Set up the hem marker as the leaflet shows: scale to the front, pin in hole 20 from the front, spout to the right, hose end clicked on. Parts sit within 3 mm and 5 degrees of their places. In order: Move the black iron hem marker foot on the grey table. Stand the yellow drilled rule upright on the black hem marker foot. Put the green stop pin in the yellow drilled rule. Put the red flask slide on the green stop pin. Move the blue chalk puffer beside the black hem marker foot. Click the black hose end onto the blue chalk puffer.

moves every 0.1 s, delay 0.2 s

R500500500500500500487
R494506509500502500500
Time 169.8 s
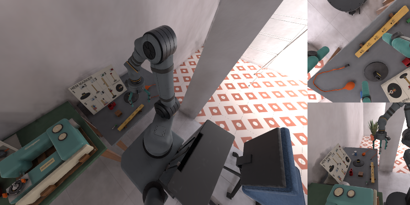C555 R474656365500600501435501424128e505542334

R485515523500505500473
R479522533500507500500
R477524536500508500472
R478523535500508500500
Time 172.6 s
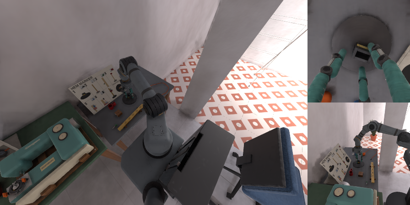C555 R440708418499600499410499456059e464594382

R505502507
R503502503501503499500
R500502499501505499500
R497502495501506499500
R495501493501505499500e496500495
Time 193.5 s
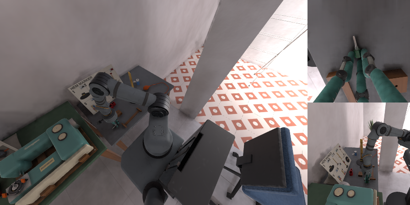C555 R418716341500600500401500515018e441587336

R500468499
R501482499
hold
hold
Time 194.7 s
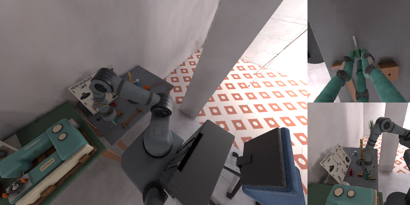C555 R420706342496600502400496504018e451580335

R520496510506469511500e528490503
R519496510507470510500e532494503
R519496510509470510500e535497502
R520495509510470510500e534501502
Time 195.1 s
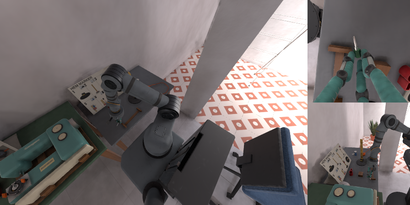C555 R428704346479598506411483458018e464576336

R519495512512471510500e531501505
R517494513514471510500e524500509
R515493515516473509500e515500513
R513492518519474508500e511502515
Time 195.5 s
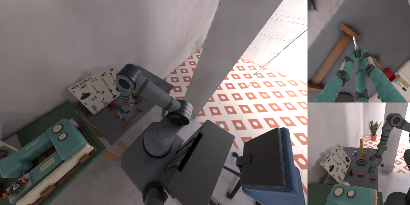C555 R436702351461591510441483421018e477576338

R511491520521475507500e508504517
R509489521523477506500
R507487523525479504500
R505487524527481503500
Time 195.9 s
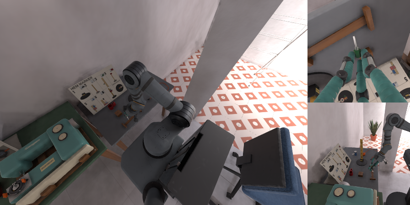C555 R441698359446582519475506403018e482578344

R503486526529483501500
R500485527530485499500
R498483528531487497500
R496483528531489495500e478511506
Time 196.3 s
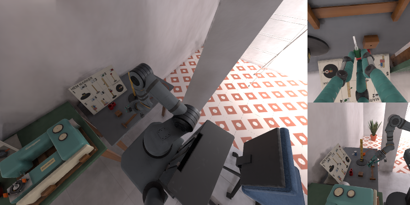C555 R443692370437569536499546411018e488582344

R500500500500500500500
hold
R500500499500499500500
hold
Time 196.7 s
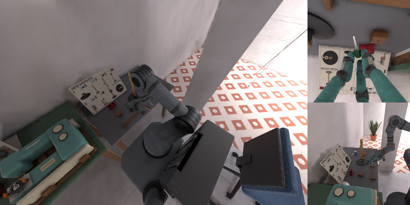C555 R443690373436566540503554416018e488582344

hold
R500500501
R500500502501501500500
R499499504502500499500
R497498507504500497500
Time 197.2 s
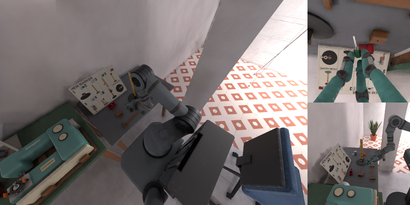C555 R442690373436566540504554416018e488582344

R500500499499501501500
hold
R502501497499500501500
hold
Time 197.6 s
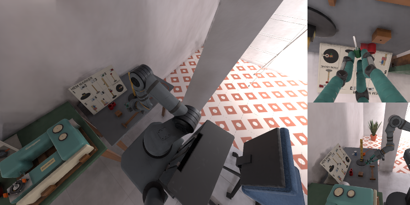C555 R443690373437566541503554416018e488583344

hold
R485492513500499500500
R472484524
R477488520
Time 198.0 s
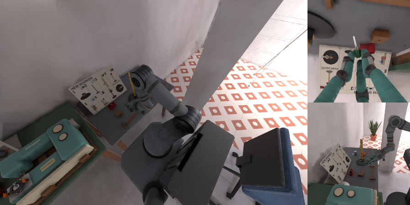C555 R442690373437566541503554416018e487582345

R491495507
hold
R501499499
Re486498509
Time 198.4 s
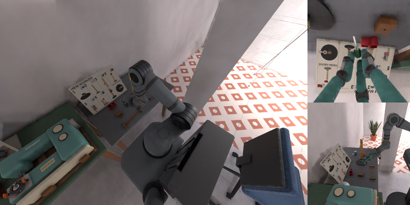C555 R434686380436566540503554416018e486578346

R499500502501500499500
R498499506503500498500
R497498510506500497500
R496497515510500494500
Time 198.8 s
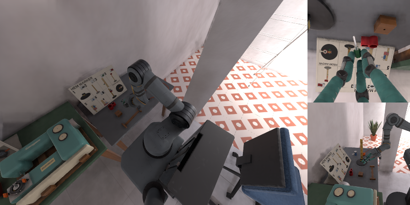C555 R434686380437566541504555417018e484578347

R496496520514500492500
R496494524519499490500
R498491527524498487500
R501488527528497485500
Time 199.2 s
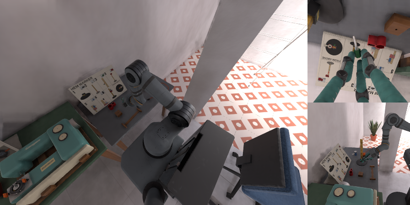C555 R433684388442564551510568427018e480579345

R502486526531495485500
R503485522531494486500
R503485516528495488500
R502485512526495489500
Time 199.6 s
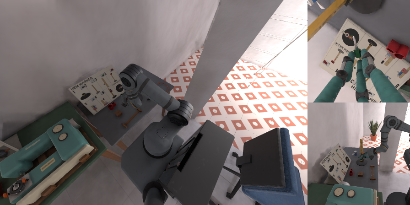C555 R433679399450549571531587461018e474585343

R500486508524495491500
R500487505520496493500
R499489502517496494500
R498491500513497496500
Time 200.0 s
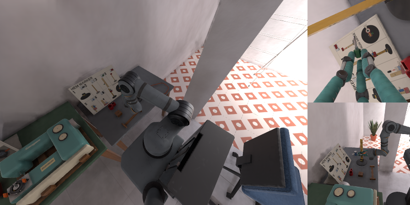C555 R433673404450529582546589497018e472593341

R498494499509498497500
R499497500505499498500
R500499500
Re465503517
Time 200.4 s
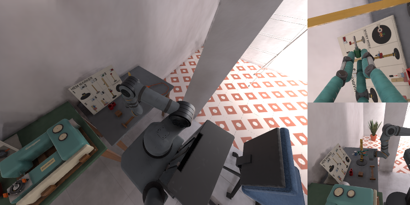C555 R433670404448518584551585513018e471598341

Re464504516
Re464504516
Re465504516
Re465504516
Re465504516
Re465504516
Re465504516
R500501500
R499501499
Re464504516
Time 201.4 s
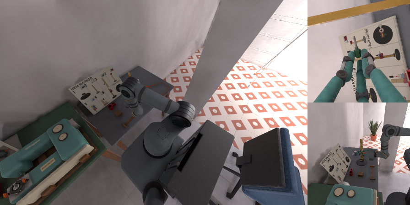C555 R433670404448517584551585514018e471598341

Re464504516
R500500500e464504517
Re465504517
Re465504517
Re465504517
Re465504517
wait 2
R511500507
R521500513
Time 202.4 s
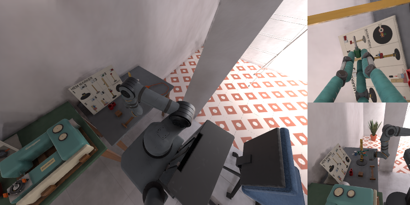C555 R432670403448517584551585514018e471598340

R518500511
Re496502511
Re491502506
Re491502505
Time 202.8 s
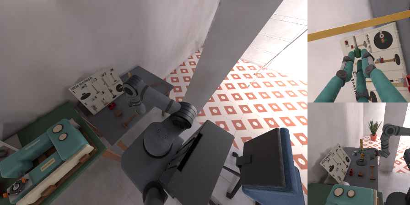C555 R438670407448517584551585514018e475598345

Re494502504
Re494502503
R500500500
R500500501
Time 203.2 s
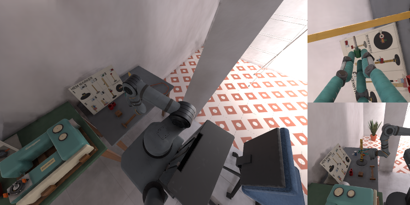C555 R438670407448517584551585514018e474598345

R500499501
Re496500504
Re495501504
hold
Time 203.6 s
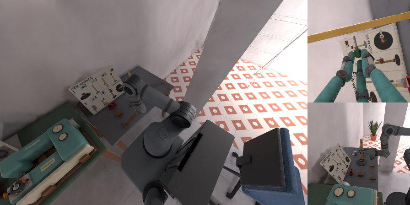C555 R438670407448517584551585514018e474598346

hold
R504500500501498500500e502501506
R506500500501497500500e504501509
R505500500500498500500
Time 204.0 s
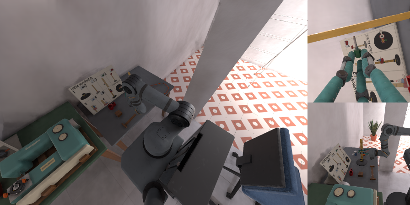C555 R438670407448517584551585515018e474598347

hold
hold
hold
R499500501500501500500
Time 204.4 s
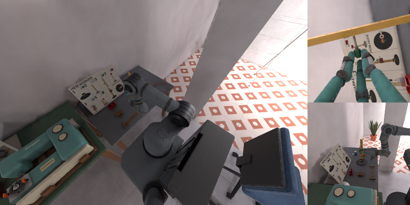C555 R440669407446517582551585516018e475598349

R499500501500502500500
R502499503
R506499505
R511500507
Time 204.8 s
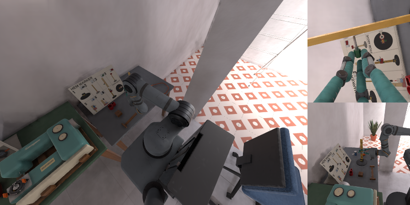C555 R440669407447517583551585515018e474598348

R512500507
R511500507
R509500506e505501510
R506500504
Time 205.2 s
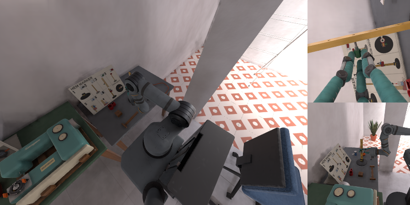C555 R443669410447517583551585515018e477598351

hold
hold
R500500499500500500512
hold
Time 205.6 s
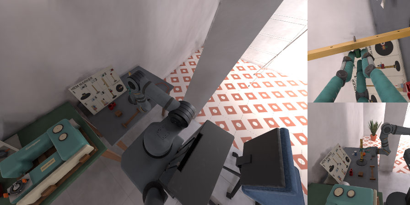C555 R446670411447517583551585515018e479598354

R500500500
hold
R498500499
R489500491
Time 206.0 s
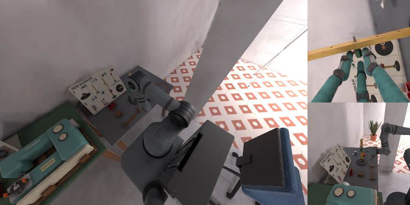C555 R446670411447517583551585515030e479598354

R479500483499500499505
R474504482494499496500
R474509485488497492509
R478512491484497489500
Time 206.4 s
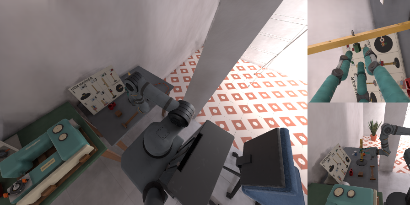C555 R440670407447519583552584514034e472596348

R482513494482496488507
R483514494482495488500
R484514493482494488508
R483514493483493487500
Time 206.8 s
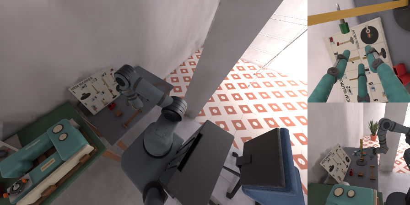C555 R431675403448545572564577498046e466580352

R482514492483493487509
R481514491483493487500
R480514490484493486510
R479515490484493485500
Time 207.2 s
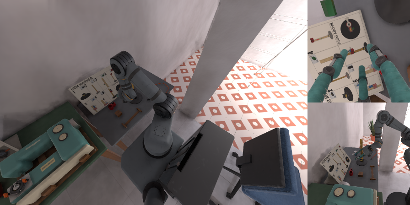C555 R423681400453570553578561488058e464570356

R478515489485493485507
R482512490488494488500
R485509490491496490500
R486508492492497491500
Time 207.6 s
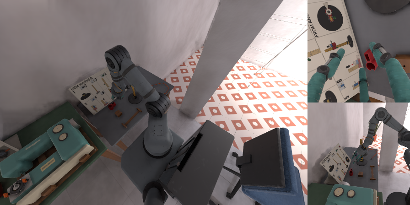C555 R414687396466588532591540486068e457568358

R484508492492496492500
R485510491493496492500
R486509491494497491500
R486508491494498491500
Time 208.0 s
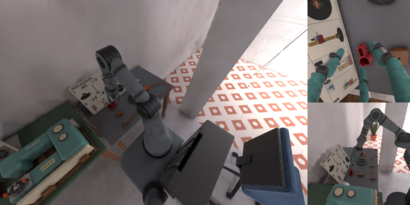C555 R408691393476595519596526488068e446569359

R483510491493497489500
R478513489491496486500
R477512488491497487500
R486507492495499493500
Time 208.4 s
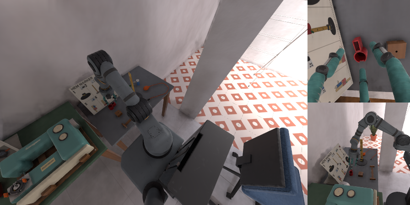C555 R400695389490599507599510491068e433579357

hold
R502499501500500500500
hold
hold
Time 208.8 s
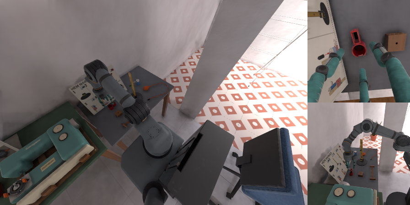C555 R396698387500600500600500493068e429585357

R499513499501499501500
R499526499501498501495
R500531499
R499526501500500500494
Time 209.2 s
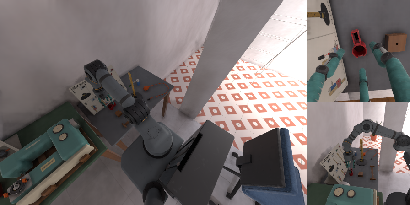C555 R395701387500600501600500494068e427588358

R500520500
R500515500
R500509500
hold
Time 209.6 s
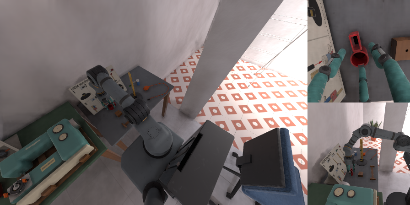C555 R395712386500600501600500494062e426595359

hold
hold
R500500500501500500468
hold
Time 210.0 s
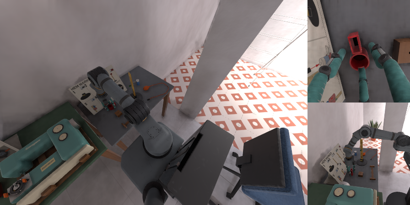C555 R395713386500600501600500494062e426596359

hold
hold
hold
hold
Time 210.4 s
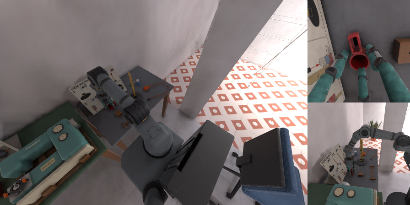C555 R395713386500600502600500494042e426596359

hold
hold
R500489500
R500471500
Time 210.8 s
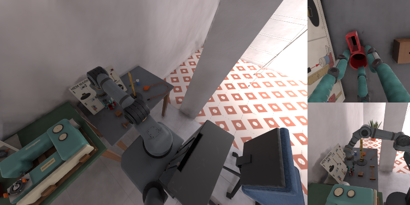C555 R395713386500600502600500494040e426596359

R500467500
R501482499
R500497500
hold
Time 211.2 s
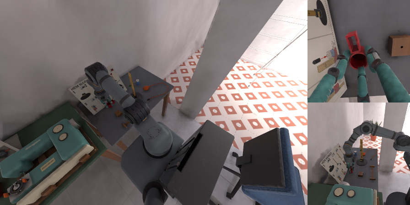C555 R395703387499600502600501494040e427587357

hold
R504489504500513500500
R509479507501527500500
R512474509501533500500
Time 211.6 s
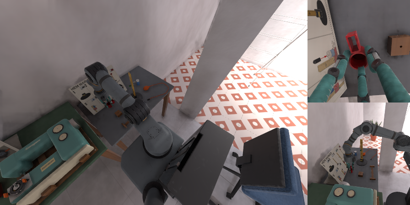C555 R396702387500600502599500487040e428587357

R512475507500533500500
R511476507500533500500
R511477507500533500500
R512476507500533499500
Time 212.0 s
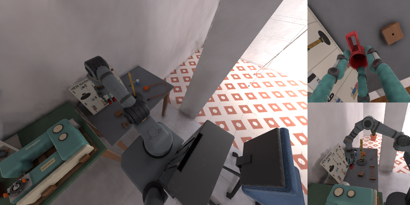C555 R401691391500600503581502441040e433578357

R513476506500533499500
R513477505500532500500
R513478505500532500500
R513478505500533500500
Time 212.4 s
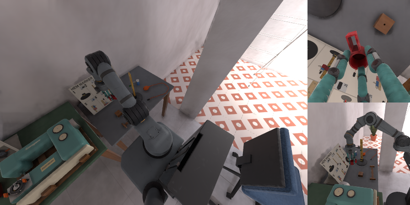C555 R406681393501600503544502410040e438571356

R513478505500533500500
R513478504500533500500
R513479504500533500500
R513480504500533500500
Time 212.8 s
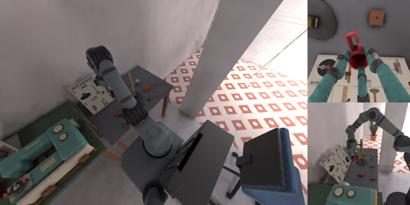C555 R412671395501600502495502400040e443565355

R513480504500533500500e506493493
R512480504501533499500e506493492
R512481503501533499500e507492494
R513482503501532500500
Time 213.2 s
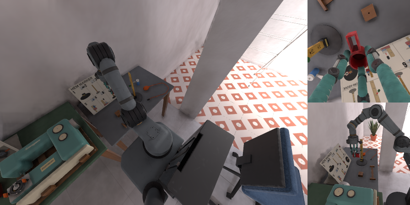C555 R418662397501600502448503415040e447561352

R513482503500532501500
R512482503500533500500
R512482503500533500500
R512484503500533500500
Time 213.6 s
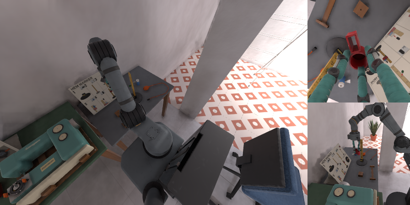C555 R423654399501600503414502450040e450557350

R512483503501533501500
R512484503501533500500
R512484502500533500500
R511485502500532500500
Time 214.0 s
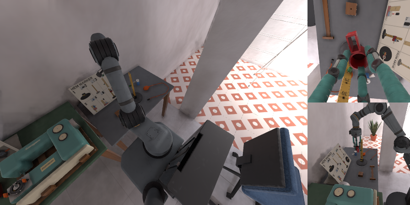C555 R428647400501600503400501497040e454555347

R512485503500532501500
R512485503500533501500
R512486502500533501500
R511487502500532500500
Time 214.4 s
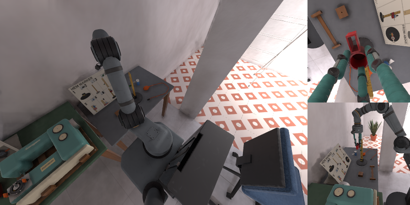C555 R434640401501600502411499545040e457553346

R511487502500532500500
R511487502500532500500
R512487502500533501500
R511488501500533501500
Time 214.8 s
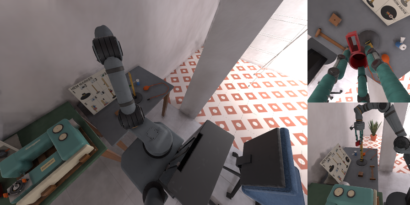C555 R439634402501600503442498582040e459552345

R511488502500533500500
R511487502499533500500
R511488501499532501500
R512489501500532501500
